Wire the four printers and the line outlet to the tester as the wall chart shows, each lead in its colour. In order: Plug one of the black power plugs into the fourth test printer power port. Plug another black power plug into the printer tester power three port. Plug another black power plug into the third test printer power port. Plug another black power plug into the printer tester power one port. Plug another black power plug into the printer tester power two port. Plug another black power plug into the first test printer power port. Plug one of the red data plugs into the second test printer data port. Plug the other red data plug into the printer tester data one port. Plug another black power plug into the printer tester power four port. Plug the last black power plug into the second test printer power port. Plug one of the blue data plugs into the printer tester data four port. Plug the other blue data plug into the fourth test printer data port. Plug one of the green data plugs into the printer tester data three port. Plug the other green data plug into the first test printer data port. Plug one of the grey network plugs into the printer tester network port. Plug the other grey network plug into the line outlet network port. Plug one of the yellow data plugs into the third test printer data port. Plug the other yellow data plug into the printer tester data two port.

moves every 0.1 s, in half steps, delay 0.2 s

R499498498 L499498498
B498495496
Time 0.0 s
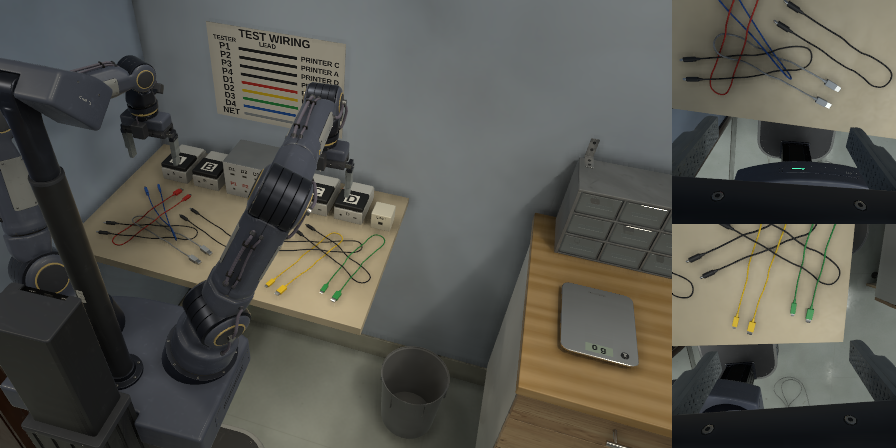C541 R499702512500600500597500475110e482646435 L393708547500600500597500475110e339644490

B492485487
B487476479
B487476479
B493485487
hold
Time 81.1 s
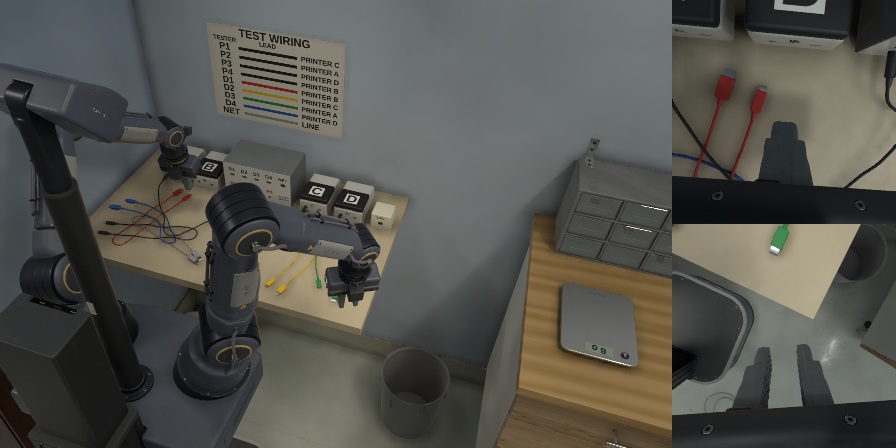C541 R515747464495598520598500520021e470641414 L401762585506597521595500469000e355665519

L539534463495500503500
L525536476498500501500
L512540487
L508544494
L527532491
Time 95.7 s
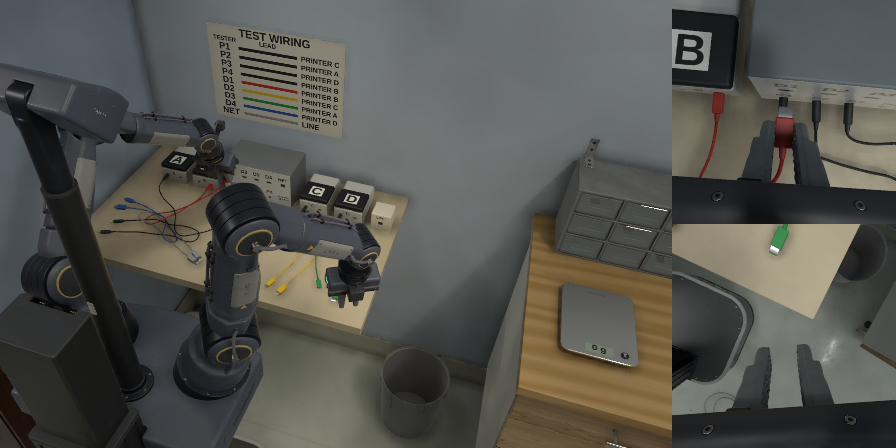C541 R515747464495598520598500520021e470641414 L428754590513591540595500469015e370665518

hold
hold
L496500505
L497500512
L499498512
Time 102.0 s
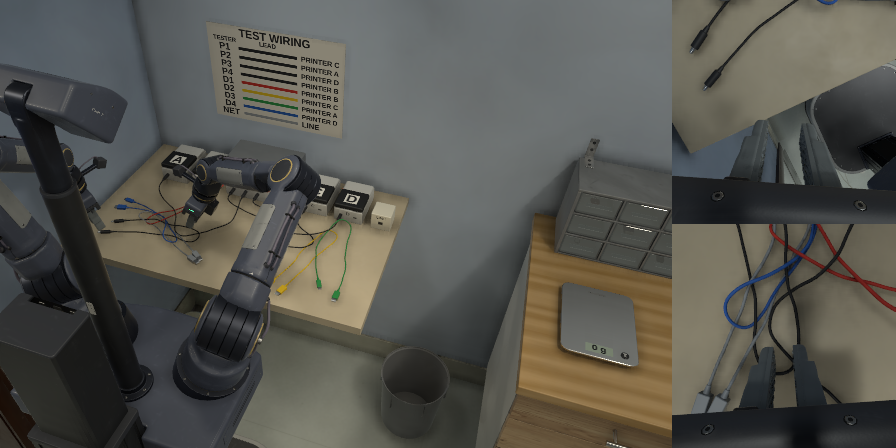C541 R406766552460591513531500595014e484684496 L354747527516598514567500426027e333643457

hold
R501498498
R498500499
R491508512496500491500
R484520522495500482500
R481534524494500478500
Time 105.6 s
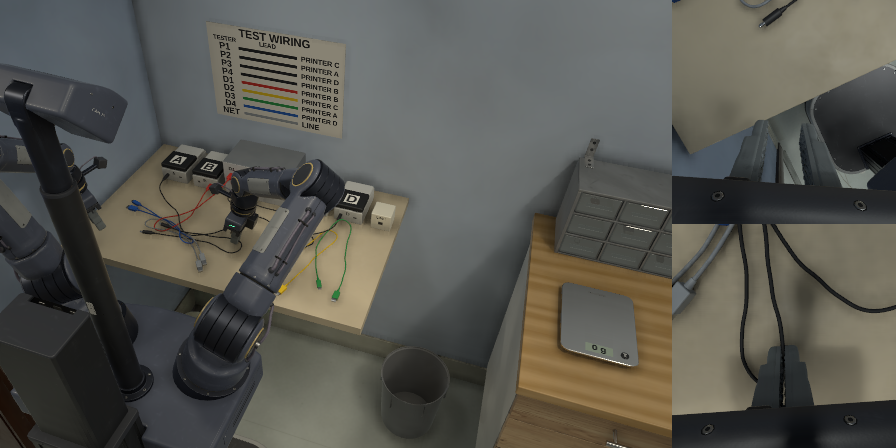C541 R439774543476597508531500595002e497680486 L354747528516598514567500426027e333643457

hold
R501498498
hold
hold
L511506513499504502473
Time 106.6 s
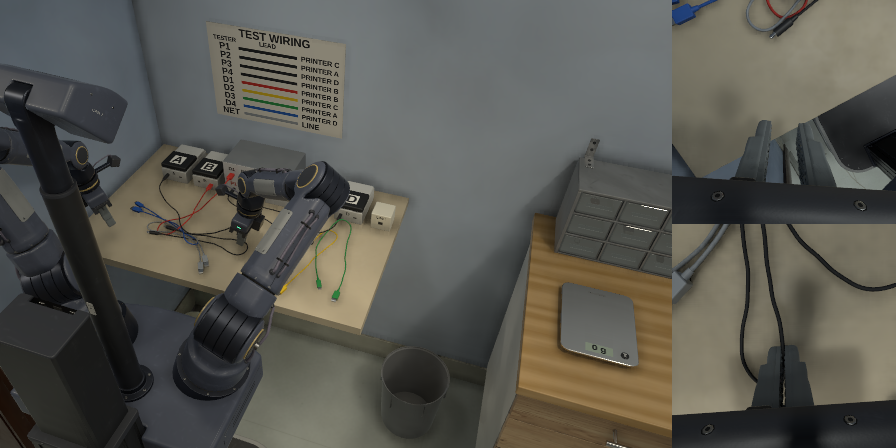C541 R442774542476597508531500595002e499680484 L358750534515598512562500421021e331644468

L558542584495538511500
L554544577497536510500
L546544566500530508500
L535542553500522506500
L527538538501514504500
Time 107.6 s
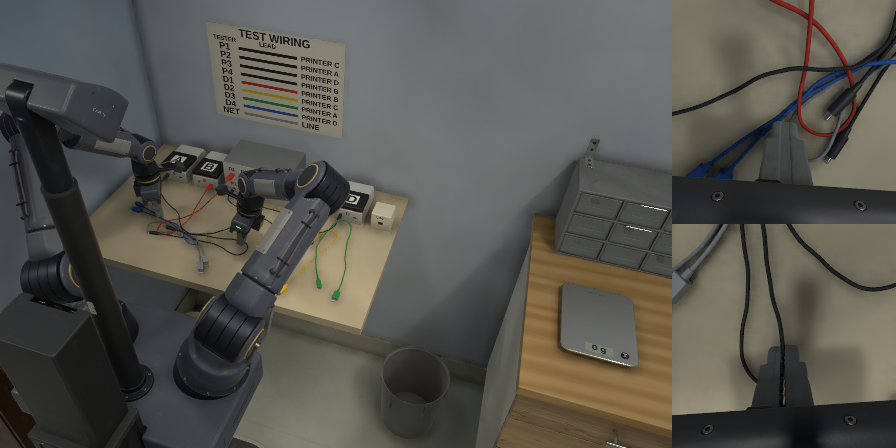C541 R442774542476597508531500595002e499679484 L380772567505600501521500402000e340665516

L501512498
L501504498500502500500
hold
hold
R514500494
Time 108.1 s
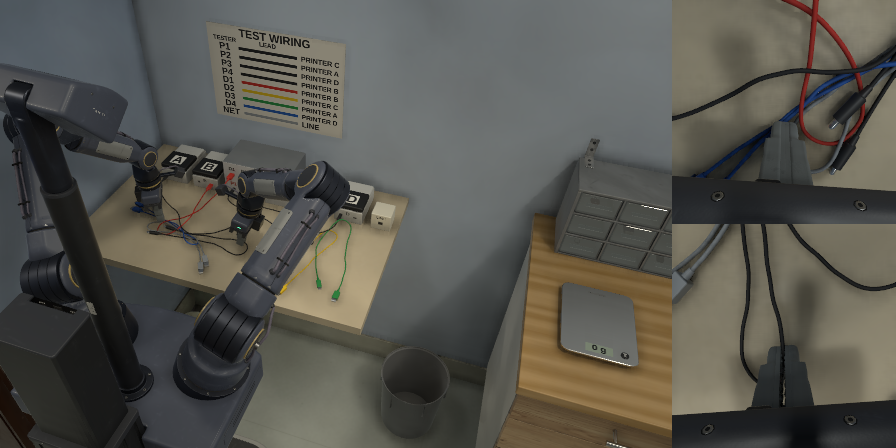C541 R442774542476597508531500595002e499679484 L380776567505600501520500402000e341667518

R528498489
R542498484
R548498482
R553498479
R553496481
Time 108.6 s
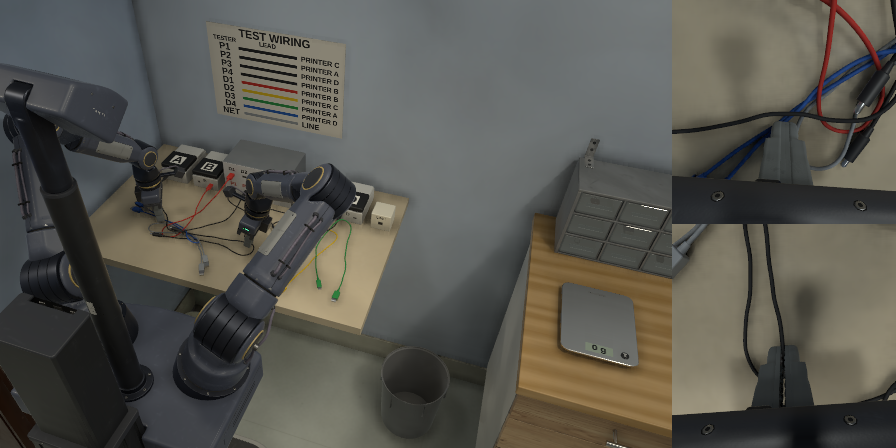C541 R447774540476597508531500595002e502679481 L380776567505600501520500402000e341667518

R551498481
R553498481
R553498481
R553498481e530504467
R553496481
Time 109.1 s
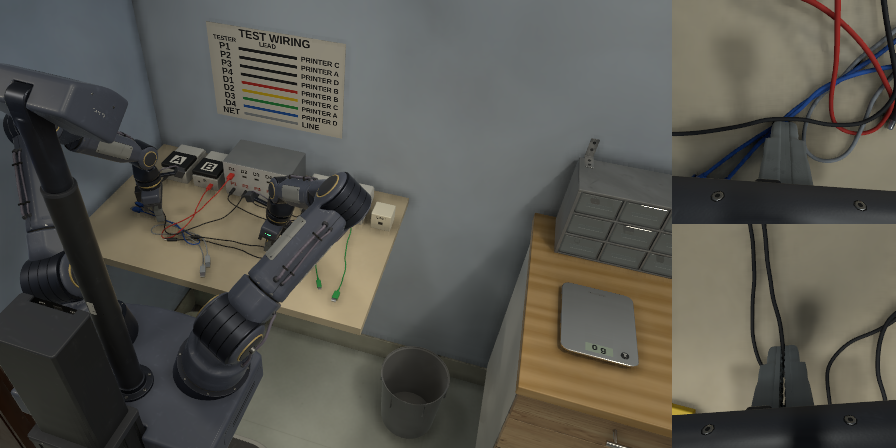C541 R463774535476597508531500595002e510678472 L380776567505600501520500402000e341667518

R553496479500500500500
R551494479
R549492480
R549492480
R551492481
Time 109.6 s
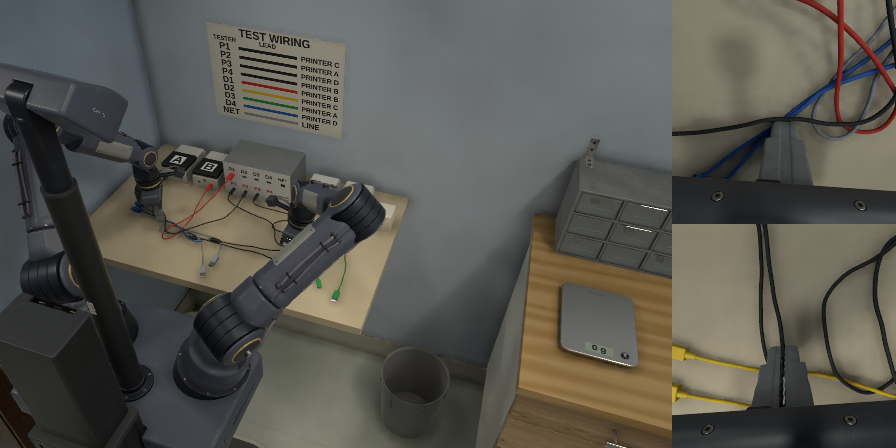C541 R476773531476597508531500595002e516677463 L380776567505600501520500402000e341667518

R542492482
R533494486
R517496492
hold
hold
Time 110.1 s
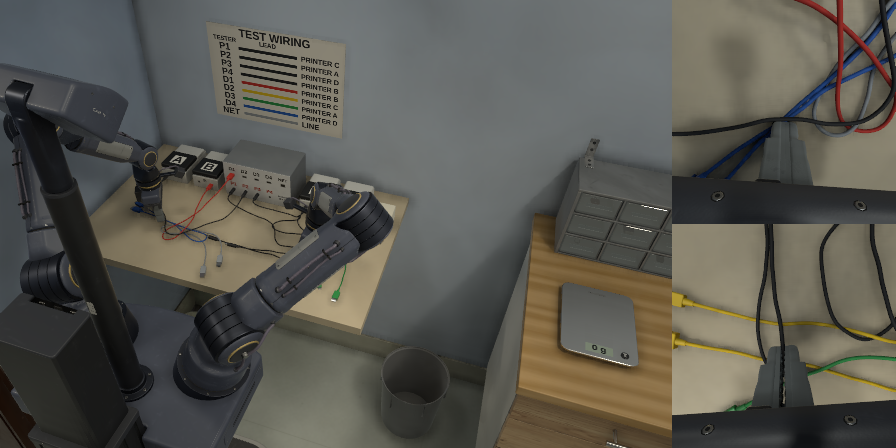C541 R488771526475597508531500595002e519676455 L380776567505600501520500402000e341667518

hold
hold
R498500499
R496500499
hold
hold
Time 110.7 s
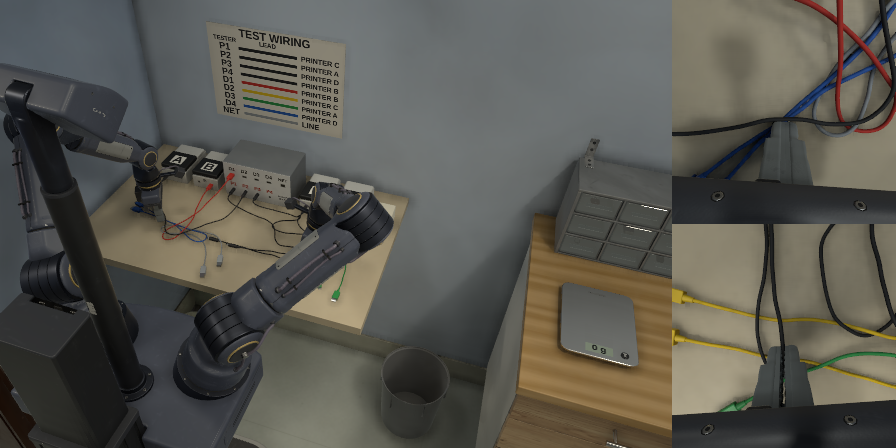C541 R489771526476597508531500595002e519676455 L380776567505600501520500402000e341667518

hold
L499482498
L499460498
L505438495500504500500
L517428490500510500500
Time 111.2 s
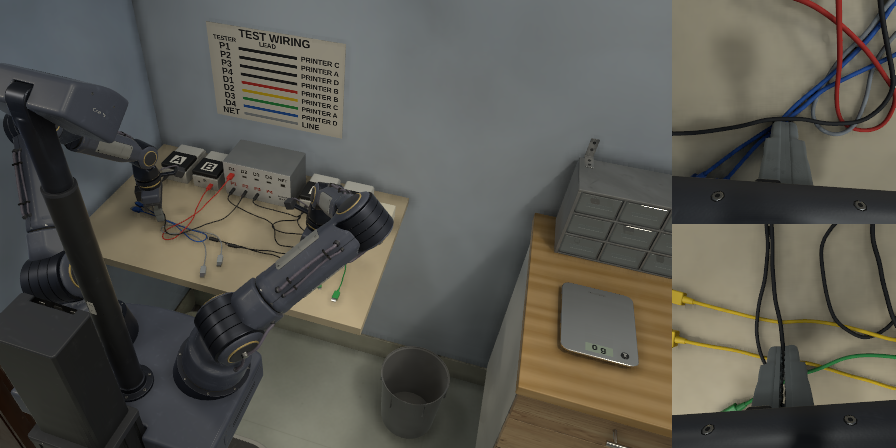C541 R488771526476597508531500595002e519676455 L380776567505600501520500402000e341666518

L553444479500516500500
L587474470500518500500
L603492464500522500500
L606498462500524500500e546512523
L606504462500524500500
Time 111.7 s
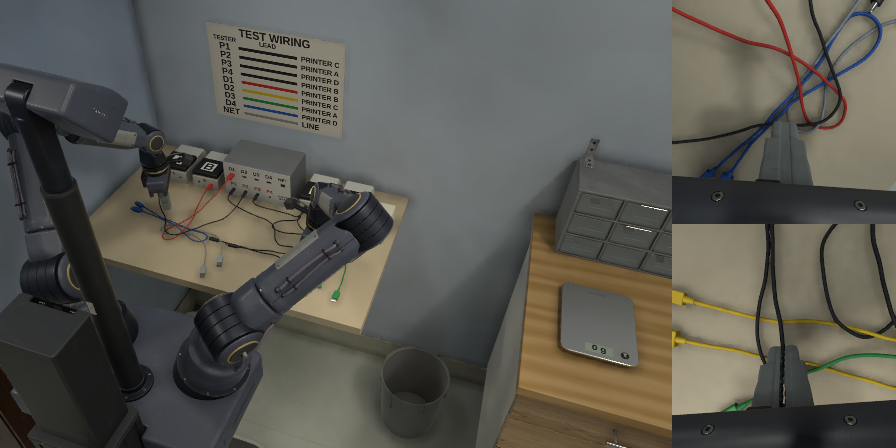C541 R488771526476597508531500595002e519676455 L391761563505600501510500400000e344661513

L596512466500520500500
L578532472500518500500
L553550479501512498500
L530554488501508498500
L514546494
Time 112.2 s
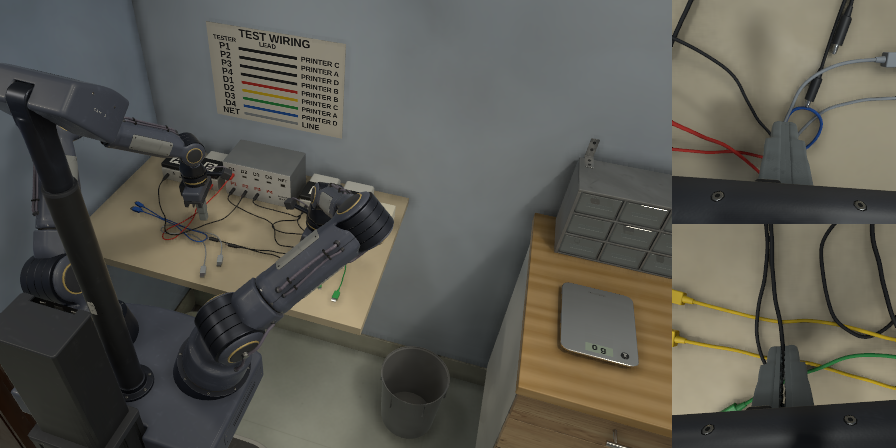C541 R488771526476597508531500595002e519676455 L417765554504600500490500401000e358665519

L505534497
L499524498
L499512498
hold
hold
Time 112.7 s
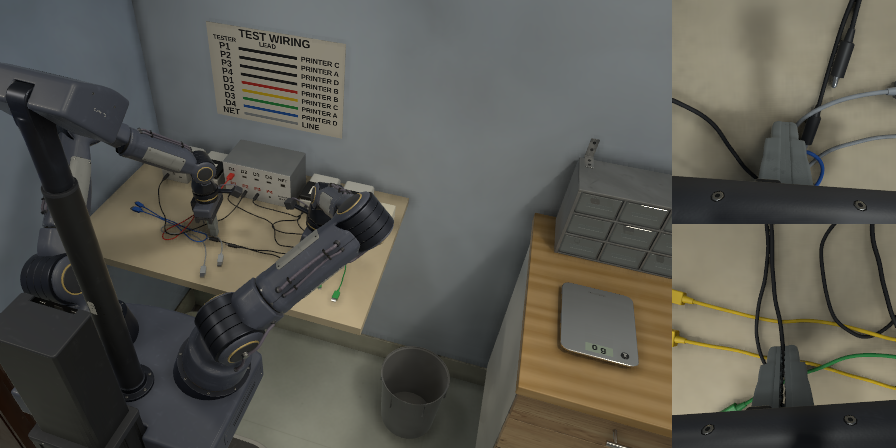C541 R488771526476597508531500595002e519676455 L422776552505600499486500401000e363670524

R512498495
R525498490
R535500487
R542500484
R544500483
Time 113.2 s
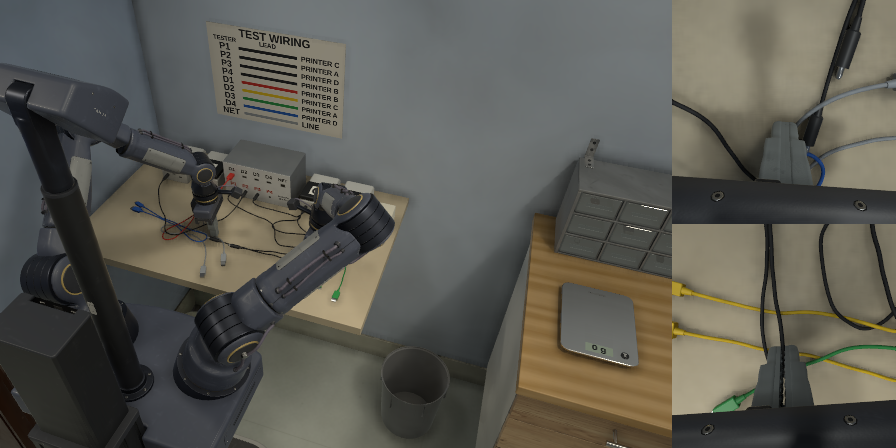C541 R491771525476597508531500595002e520676454 L422776552505600500486500401000e364670524

R546500483
R546498483
R543498485
R537500487
R528500489
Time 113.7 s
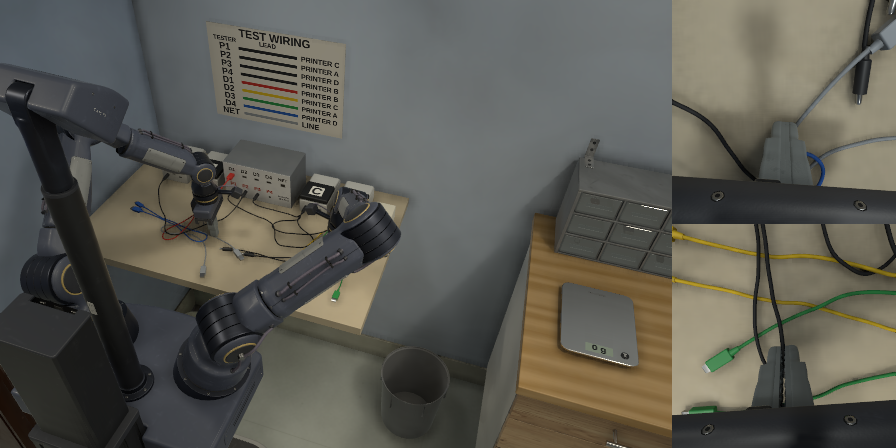C541 R502772521475597508531500595002e523677448 L422776552505600500486500401000e364670524

R514498494
R503498497
hold
hold
hold
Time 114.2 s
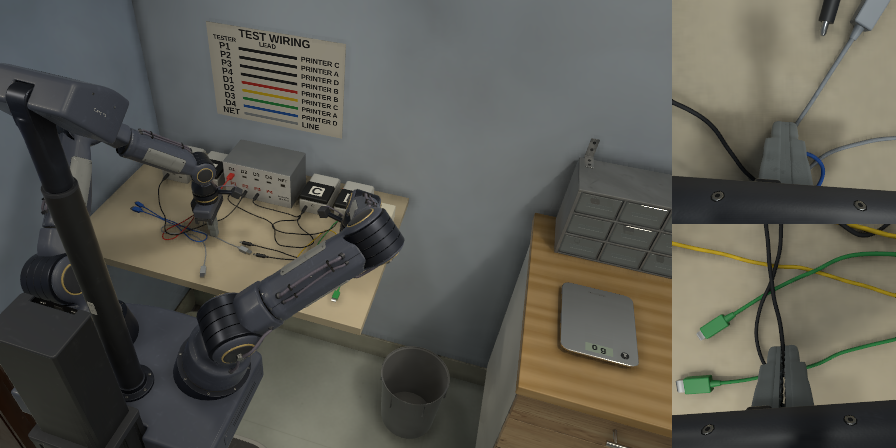C541 R510772519475597508531500595002e524678445 L422776552505600500486500401000e364670524

hold
R498508499e508512500 L499484498
R498516499500500500514 L495464496
R499512498 L485444494501496498500
R499498498500500500519 L472434488499490498500
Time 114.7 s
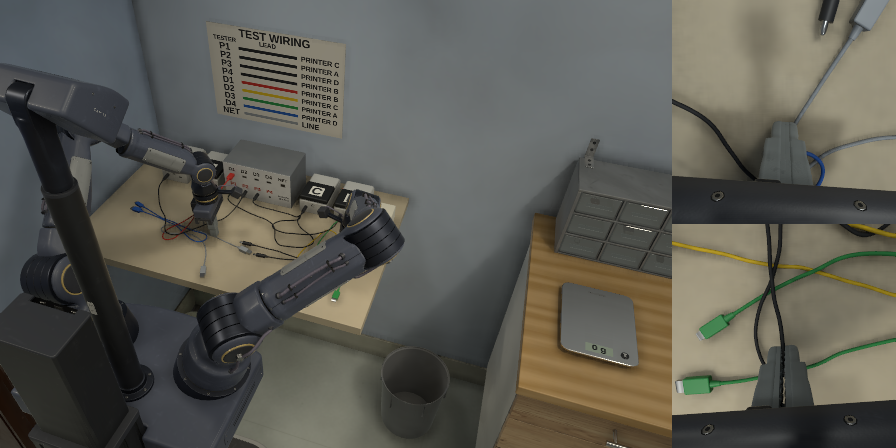C541 R510773519476597508531500595002e524678445 L422775552505600500486500401000e363670523

R499472498 L442438478499480498500
R496448501 L417450469499472496500
R482440504502500501500 L402462463500466494500
R466446511 L400470462500460492500
R438466522501500504500 L398474464502456492500
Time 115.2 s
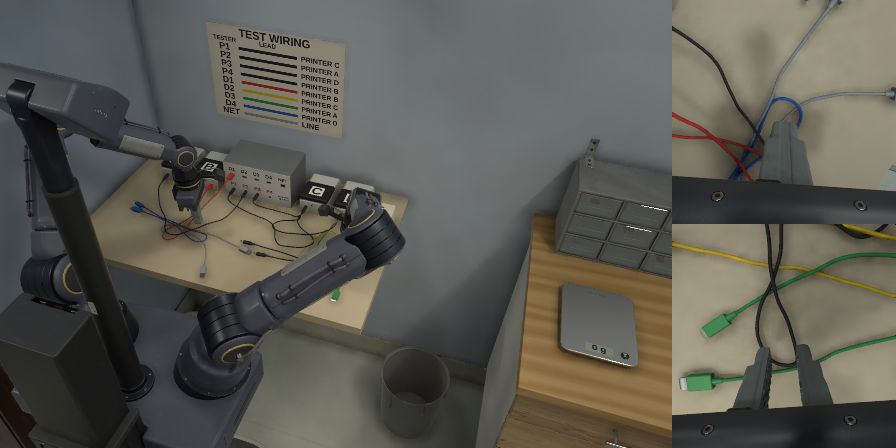C541 R510769519475597508531500595021e523677444 L410760548507600500500500400000e351658512

R411484532502498507500 L396476463502454492500
R399494537502498507500 L396476461502456492500
R399496537502498507500 L396476461502458492500
R399498537504498509500 L402476463502462494500
R399498537504498509500e491518549 L408476465501466496500
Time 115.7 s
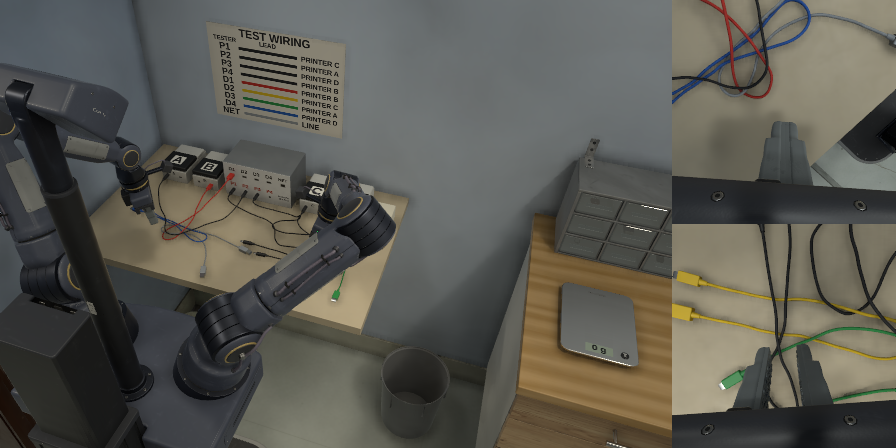C541 R492761526471595509530500595021e519673450 L383753538514599507540501408000e335647487

R401498535504498509500 L421480470503474497500
R401500537504498509500 L431484473502480499500
R411502532502500509500 L446488477500488500500
R420506528502500507500 L459490483500494500500
R435510524503498505500 L478494490500496500500
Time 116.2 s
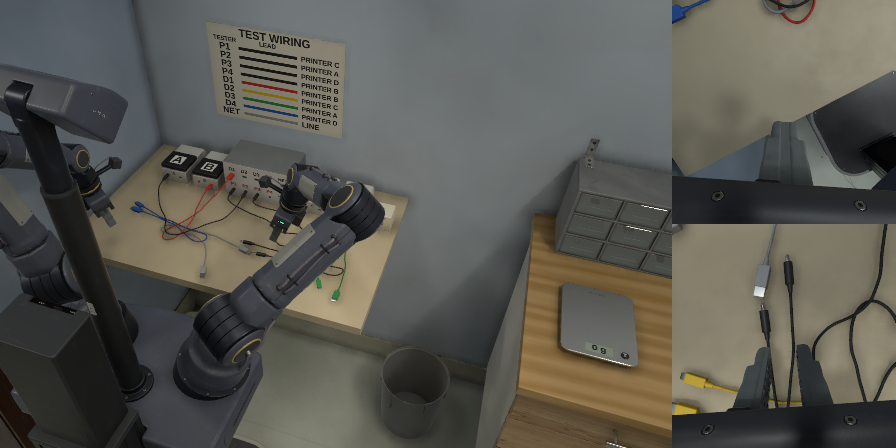C541 R467761535464593511529500596021e515677464 L362748530516598513563500422000e332643462

R447514519
R463518513501500502500
R478518506
R489512501
hold
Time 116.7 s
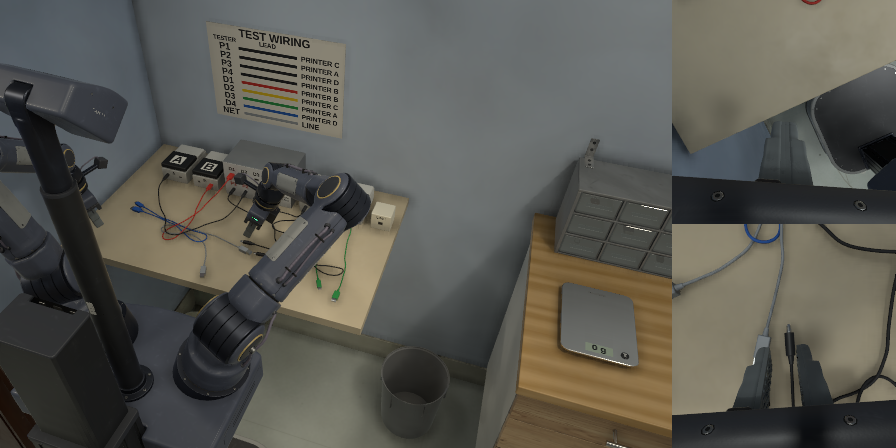C541 R448765543460591511528500596021e510680475 L354747528515598514567500426000e333643457

hold
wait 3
R502498499
hold
R501498498
hold
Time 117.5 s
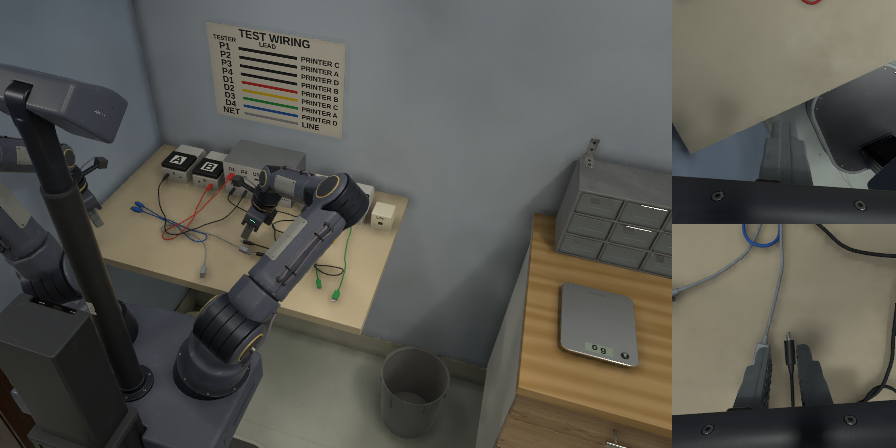C541 R446766543459591512528500596021e509681476 L354747528515598514567500426000e333643457

hold
R499514502
R498532506
R498538506
R498538501
R501530498
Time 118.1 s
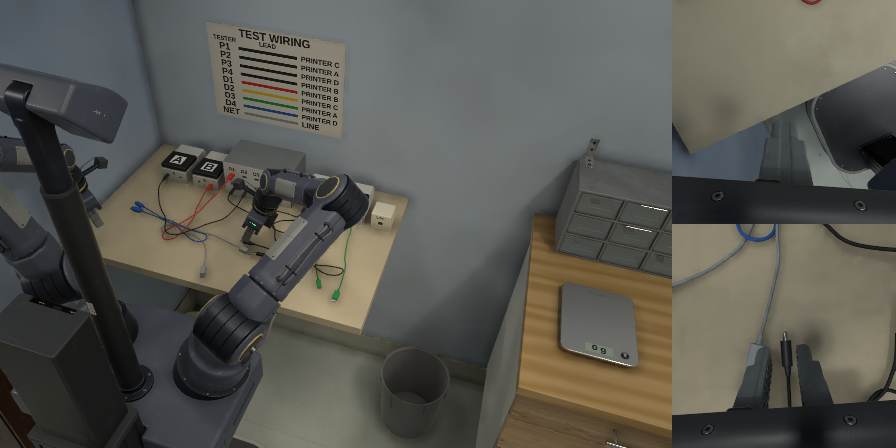C541 R446771544459591512528500596021e509683478 L354747528515598514567500426000e333643457

R499522498
hold
hold
hold
R499502498500502500479
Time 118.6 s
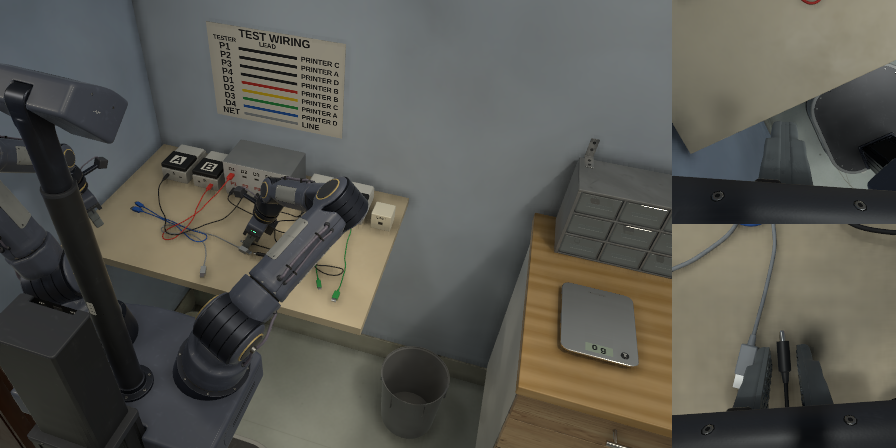C541 R446776544459591512528500596021e509686480 L354747527515598514567500426000e333643457

hold
R499502498500500500500
hold
hold
hold
hold
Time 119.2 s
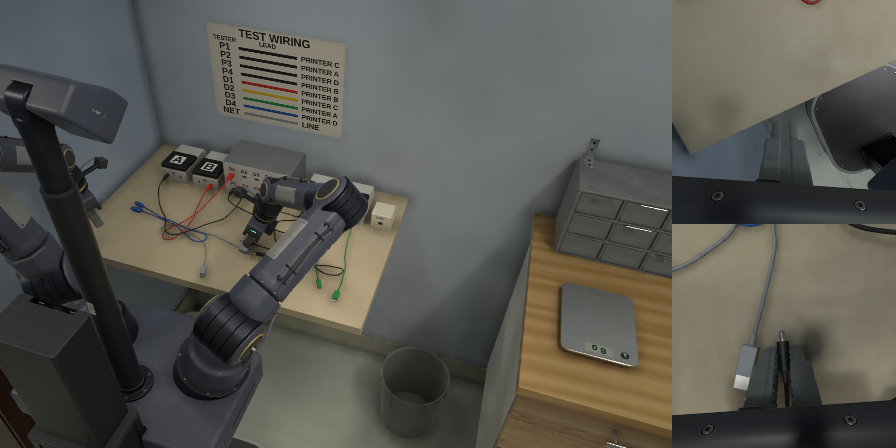C541 R446776544460591512528500596010e509686480 L354747527515598514567500426000e333643457

hold
R500486500
R499466502500504500500
R501440511500520500500
R503424519500540500500
R506416531500558500500e469432471
R508418539500570500500e455430475
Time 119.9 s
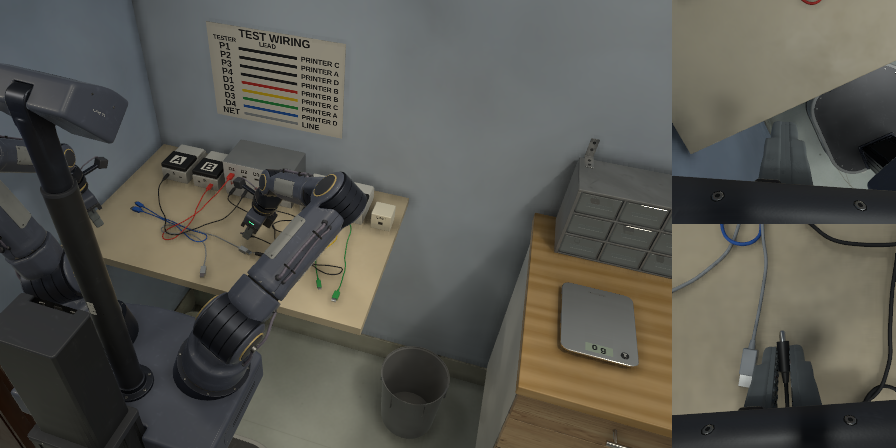C541 R446768546461591516538500592009e508682478 L354747528515598514567500426000e333643457

R512428549500576500500e442436484
R512442555500578500500e433448496
R514468564501576498500e429466516
R516492571502578499500
R515522566502576501500
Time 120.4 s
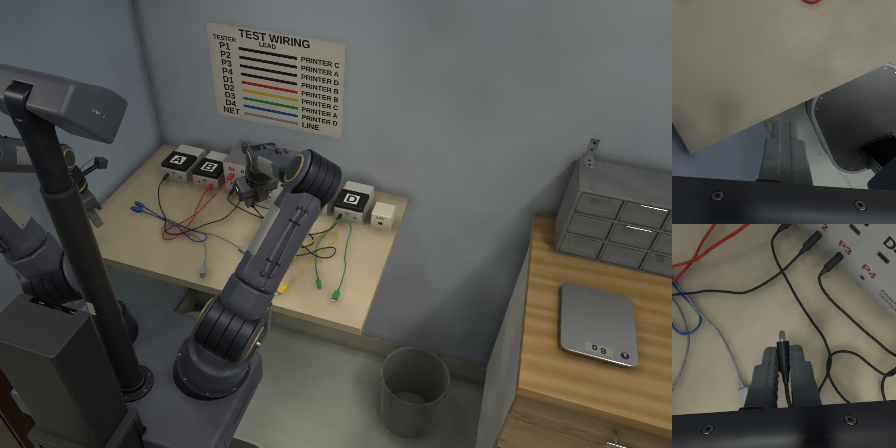C541 R449751557476591535583501555009e495665473 L354747527515598514567500426000e333643457

R515546560500576500500
R514562549501568498500
R512568541501558498500
R510564532502540501500
R510554525502524501500
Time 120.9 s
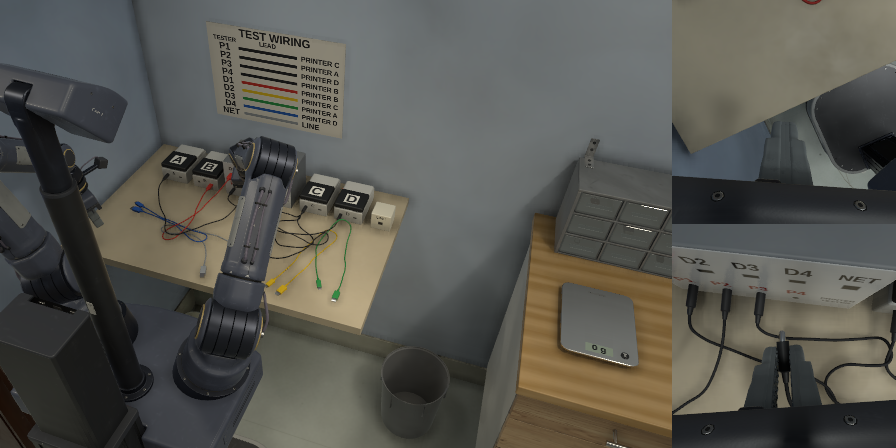C541 R453757574504591542599500489009e473665486 L354747528515598514567500426000e333643457

R508538517
R506524510
R505512504
R502504501
hold
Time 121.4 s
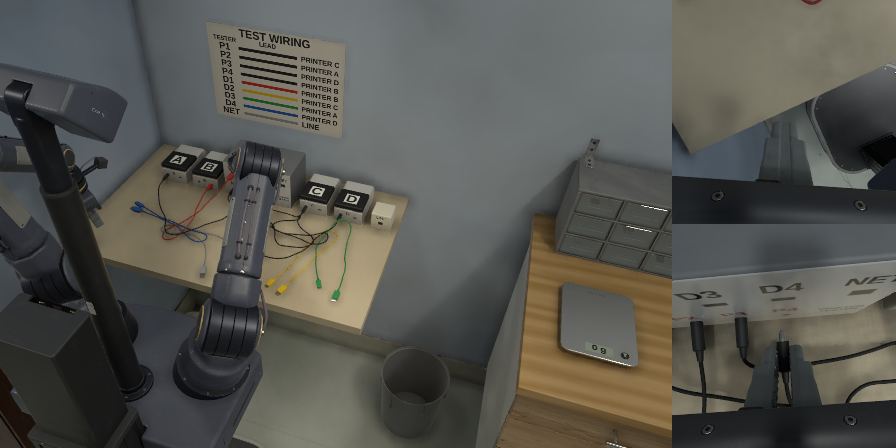C541 R455770581513590541595500469009e466674495 L354747528515598514567500426000e333643457

hold
R505498504498500499500
R510498509496500501500
R510498509
R508498510
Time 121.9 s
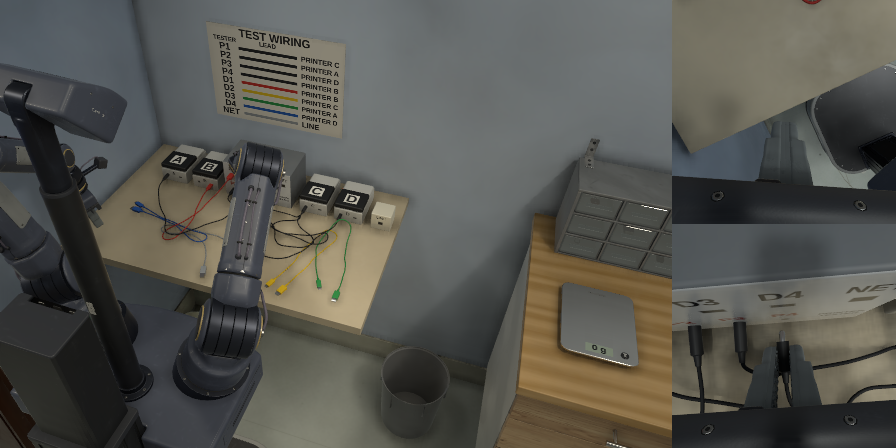C541 R455771582513591540595500469009e466675495 L354747528515598514567500426000e333643457

R505498512
R505498512
R506500516
R505500518
R505500518
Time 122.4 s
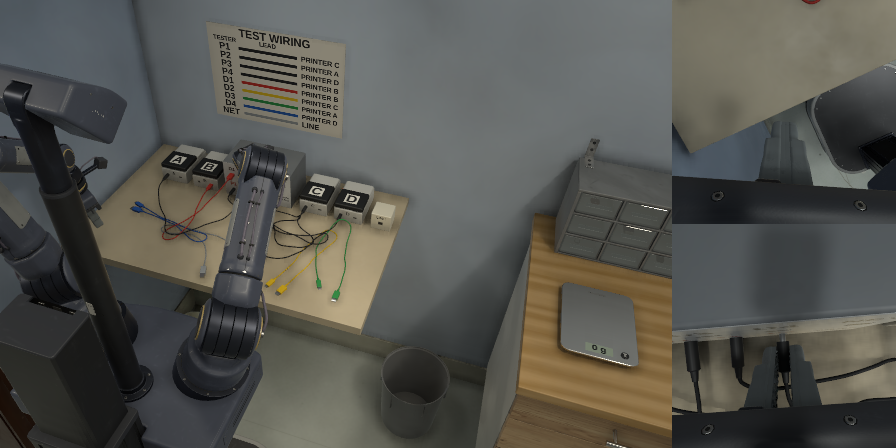C541 R457771585513592538595500469009e467678497 L354747527515598514567500426000e333643457

R506500516
R503500505
R500498500
R499498498
R499498496
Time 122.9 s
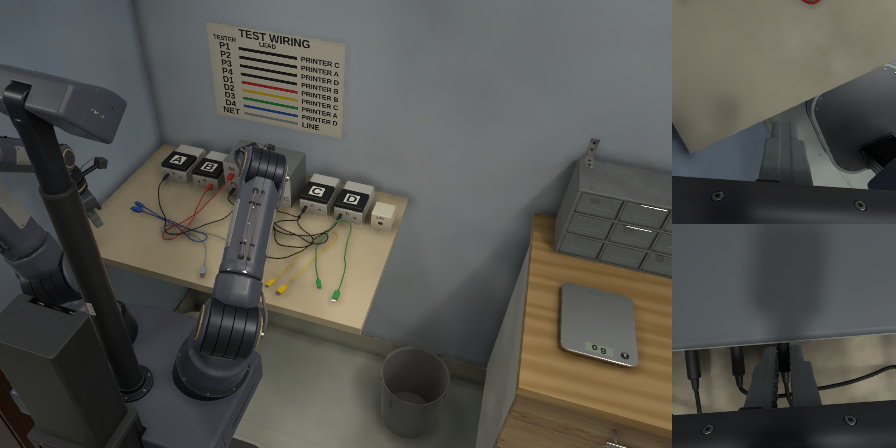C541 R457771586513592538595500469009e467679498 L354747527515598514567500426000e333643457

hold
hold
R497498495500500500512
hold
hold
R501498498
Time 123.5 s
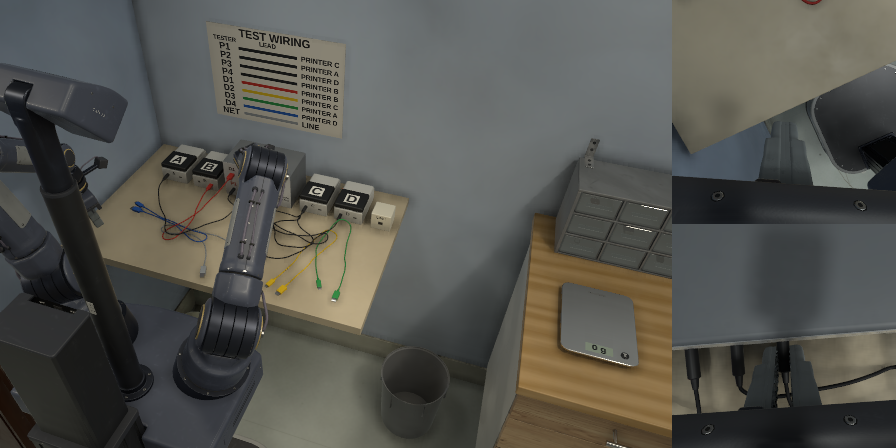C541 R457771586513591539595500469009e467678497 L354747528515598514567500426000e333643457

R502490494
R499474487
R494452478
R489432470
R492418461e514450456 L509500498500498500521
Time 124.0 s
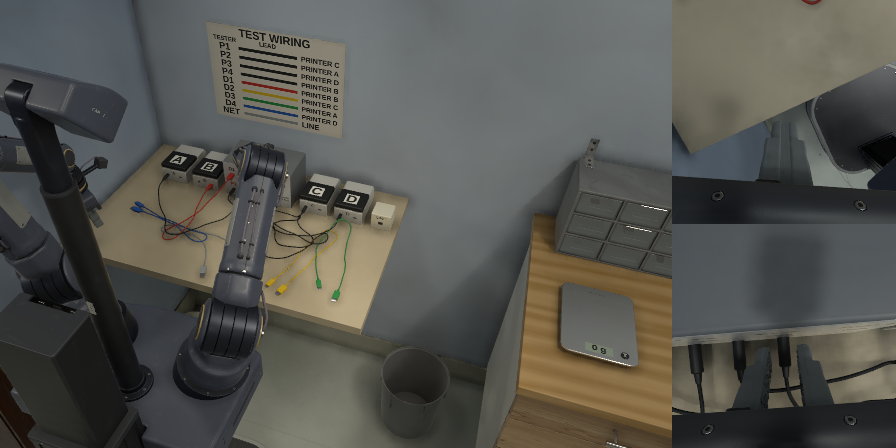C541 R457768585513591539595500469021e467676496 L354747528515598514567500426000e333643457

R493408448498496501500 L525502499501492498500
R508420432496492501500 L548504501502484499500
R530452413496490501500 L567508504502474499500
R545476404496490501500 L581510506503466497500
R548492409496490501500 L583510506505458497500
